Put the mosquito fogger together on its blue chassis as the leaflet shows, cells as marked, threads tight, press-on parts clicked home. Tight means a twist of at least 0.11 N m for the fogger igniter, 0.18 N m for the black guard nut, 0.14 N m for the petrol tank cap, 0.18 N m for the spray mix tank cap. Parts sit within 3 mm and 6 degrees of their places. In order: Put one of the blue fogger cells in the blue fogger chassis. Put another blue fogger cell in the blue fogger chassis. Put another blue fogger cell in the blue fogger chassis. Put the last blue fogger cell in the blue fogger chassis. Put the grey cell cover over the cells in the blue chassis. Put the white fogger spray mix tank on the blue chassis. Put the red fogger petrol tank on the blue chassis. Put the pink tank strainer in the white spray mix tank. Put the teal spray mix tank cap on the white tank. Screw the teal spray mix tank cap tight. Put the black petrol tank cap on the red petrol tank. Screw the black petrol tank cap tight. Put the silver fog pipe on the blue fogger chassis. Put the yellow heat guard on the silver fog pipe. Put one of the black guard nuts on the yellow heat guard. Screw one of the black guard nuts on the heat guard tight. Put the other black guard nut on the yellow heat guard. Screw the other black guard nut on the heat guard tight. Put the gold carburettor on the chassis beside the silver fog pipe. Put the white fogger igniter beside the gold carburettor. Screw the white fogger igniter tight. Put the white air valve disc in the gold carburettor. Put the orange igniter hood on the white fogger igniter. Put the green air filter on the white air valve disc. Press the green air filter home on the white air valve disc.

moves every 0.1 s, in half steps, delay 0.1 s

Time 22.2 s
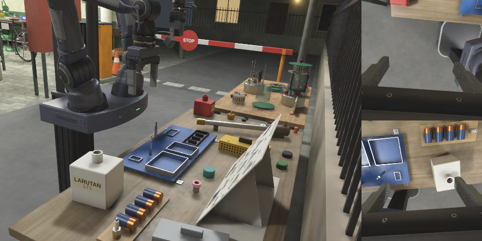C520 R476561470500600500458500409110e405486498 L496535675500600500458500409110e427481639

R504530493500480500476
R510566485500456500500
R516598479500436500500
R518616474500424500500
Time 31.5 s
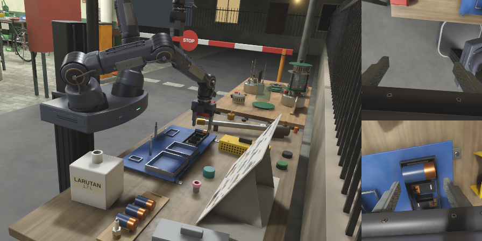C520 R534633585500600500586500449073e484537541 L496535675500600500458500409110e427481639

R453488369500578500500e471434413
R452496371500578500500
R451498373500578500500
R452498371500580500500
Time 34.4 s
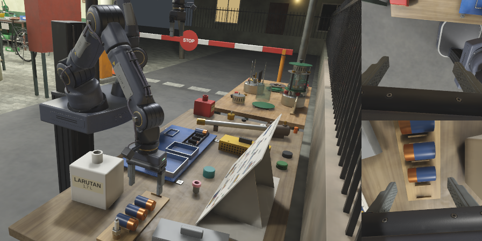C520 R483631443500600500409500541086e446514479 L496535675500600500458500409110e427481639

hold
R500532504500498500500
R500562504500496500500
R500564504500496500500
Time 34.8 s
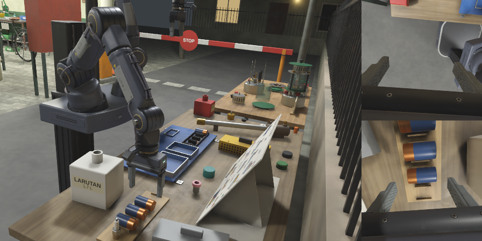C520 R483635444499600500409499541086e447515479 L496535675500600500458500409110e427481639

R499544502499498497491
R497520501
R497506501
hold
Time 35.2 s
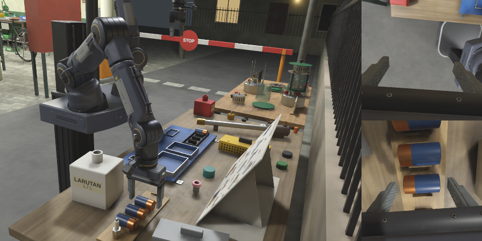C520 R483644444500600500408500539086e450521476 L496535675500600500458500409110e427481639

R499498502500500500491
hold
R499498502500500500491
hold
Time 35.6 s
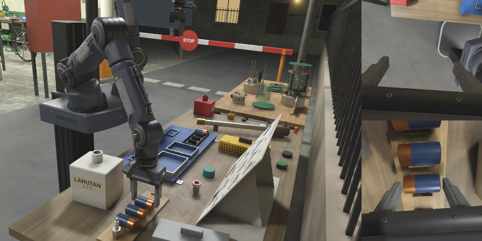C520 R483644444500600500408500539063e450522476 L496535675500600500458500409110e427481639

R497498501500500500491
hold
hold
hold
R500466504500492500500
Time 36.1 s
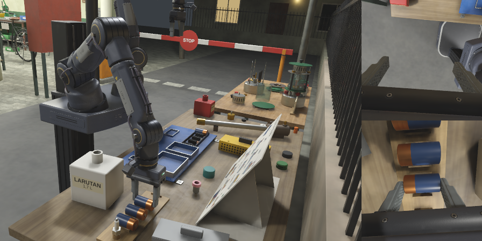C520 R483644444500600500408500539060e450521476 L496535675500600500458500409110e427481639

R504436513500480500500
R517422550500456500500
R529430587500434500500
R537448610500424500500
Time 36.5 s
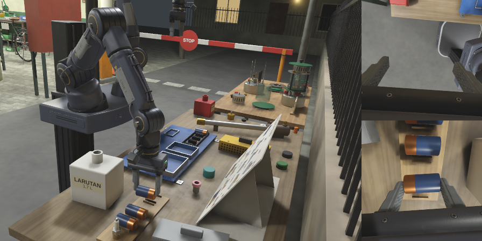C520 R485633448500600500403500524060e447514480 L496535675500600500458500409110e427481639

R541464621500420500500
R542478626500420500500e512478538
R543484629500420500500e518486534
R540490627500422500500e524494535
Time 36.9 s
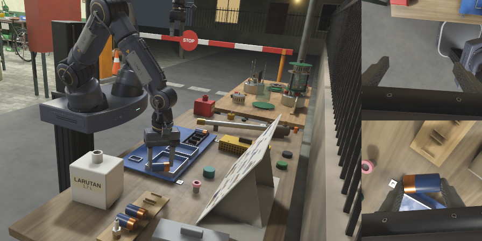C520 R494625473500600500406500466060e447505489 L496535675500600500458500409110e427481639

R540494627500422500500
R542496626500422500500
R542496626502422501500
R541498628502420501500
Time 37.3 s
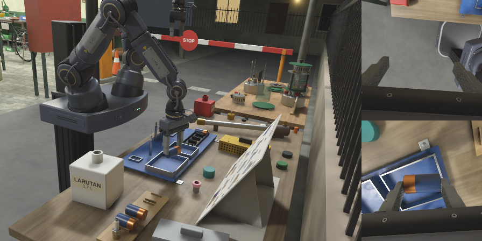C520 R502624496500600500434500425060e453504497 L496535675500600500458500409110e427481639

R541498625500422500500
R541498628501420498500
R542498626501422498500
R542498623500422500500
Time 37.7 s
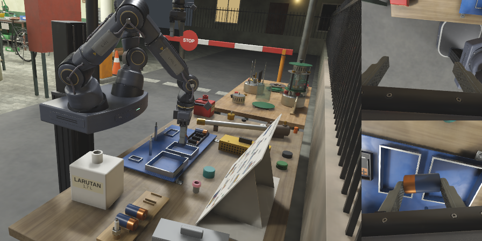C520 R512624527500600500495500400060e463508507 L496535675500600500458500409110e427481639

R542498626500420500500
R542500623501422498500e546546549
R542502623501422498500
R541508621500424500500
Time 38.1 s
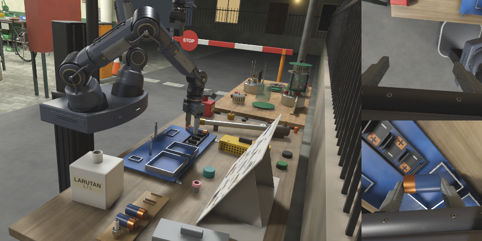C520 R521624550499600500545500411060e473516518 L496535675500600500458500409110e427481639

R538516617500426500500
R526528584501442498500
R514536550503458499500
R505524521503480499500
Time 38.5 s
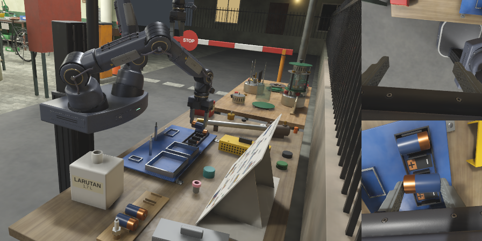C520 R530626575499600499585500447060e481528531 L496535675500600500458500409110e427481639

R500508504501494498500
hold
hold
hold
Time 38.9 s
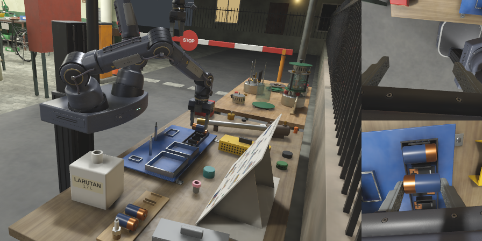C520 R531631580500600500591500459060e482532533 L496535675500600500458500409110e427481639

hold
R497498496
R497496496
R497496496
hold
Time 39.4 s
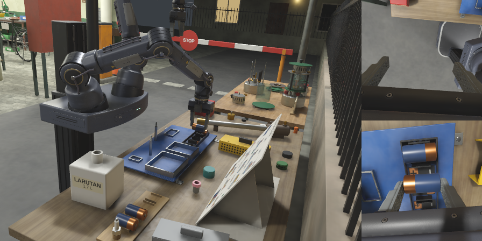C520 R531631579500600500591500459060e482532533 L496535675500600500458500409110e427481639

hold
hold
R498514495
R497528492
R498534495
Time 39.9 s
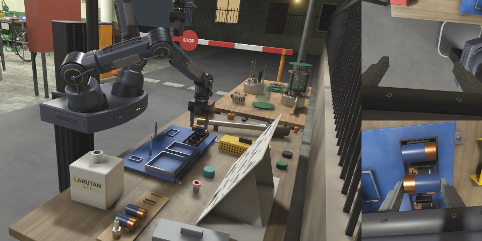C520 R531632579500600500591500459060e483532533 L496535675500600500458500409110e427481639

R499530497
R498524499
R498518499
R499510497
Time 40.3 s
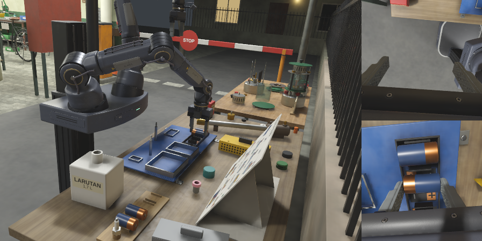C520 R531639579500600500591500459060e484536533 L496535675500600500458500409110e427481639

R498504495497502501500
hold
hold
R497502494500500500513
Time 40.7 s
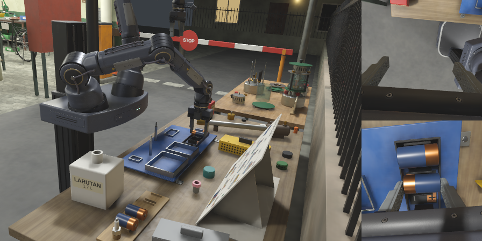C520 R531640579500600500591500459060e484537534 L496535675500600500458500409110e427481639

hold
hold
hold
hold
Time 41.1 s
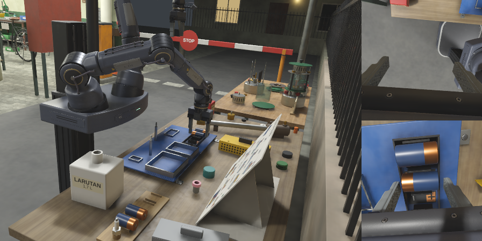C520 R531640578500600500591500459073e484537533 L496535675500600500458500409110e427481639

hold
hold
hold
R497498501
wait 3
R494468490500500500513
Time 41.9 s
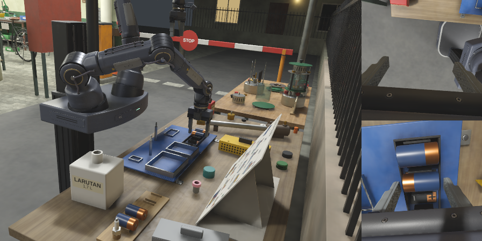C520 R531640578500600500591500459073e484537534 L496535675500600500458500409110e427481639

R489444474
R476448433
R461472394e470452410
R451488368
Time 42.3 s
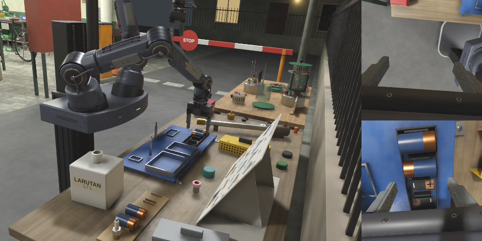C520 R530633575500600500591500459086e481529528 L496535675500600500458500409110e427481639

R451496370
R452498371
R452500371
R451500368
